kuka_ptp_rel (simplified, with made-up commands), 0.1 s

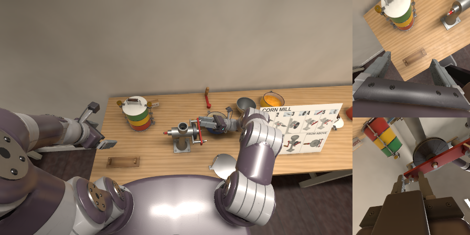R joints 26 79 32 48 -107 -110 -136, 455 -161 168, 6 98 21, -93 -2 38, 35. L joints 33 -14 8 148 45 28 65, 303 257 341, 42 -12 -90, -65 -73 -21, 94. Torso joints 895. Base. Head -3 56. Camera 15 -4 860, 56 -3 -83, -5 -100 0

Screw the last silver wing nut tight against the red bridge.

R: PTP_REL {A1 0.47, A2 -2.10, A3 0.40, A4 3.72, A5 0.50, A6 2.51, A7 9.51}
R: GRIP(26.8)
L: PTP_REL {A1 0.04, A2 0.06, A3 0.04, A4 -0.06, A5 0.05, A6 0.00, A7 -0.08}
